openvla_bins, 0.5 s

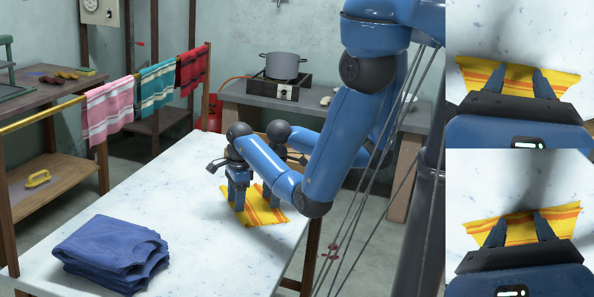R 150 157 1543, -7 92 39, 28 39 -88, 57. L 40 165 1513, -4 92 40, -28 -39 88, 57. Base. Camera 759, 5 -92 -39

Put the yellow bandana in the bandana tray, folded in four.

131 126 128 125 124 138 189 128 127 127 130 130 124 191 128 128 128
